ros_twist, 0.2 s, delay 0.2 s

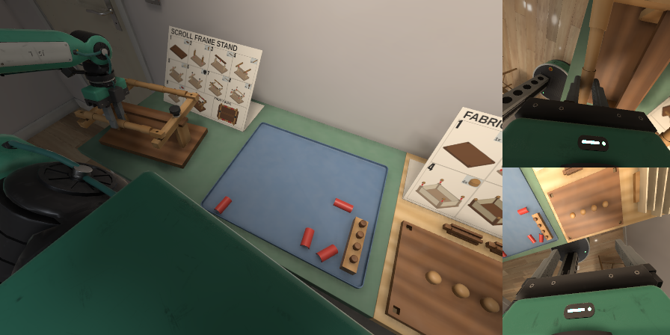R 462 -319 388, 0 0 -100, 0 -100 0, 110. L 298 698 174, -20 -7 -98, 93 30 -21, 23. Base. Head 37 53. Camera 113 46 650, 48 36 -80, 60 -80 0

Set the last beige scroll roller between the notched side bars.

right_twist: {linear: {x: 0.000, y: 0.000, z: 0.000}, angular: {x: 0.00, y: 0.00, z: 0.00}}
right_gripper: {position: 0.110}
left_twist: {linear: {x: 0.003, y: -0.009, z: -0.001}, angular: {x: 0.00, y: 0.00, z: 0.00}}
left_gripper: {position: 0.000}
cmd_vel: {linear: {x: 0.000, y: 0.000}, angular: {z: 0.00}}
head: {pan: 0.00, tilt: 0.00}
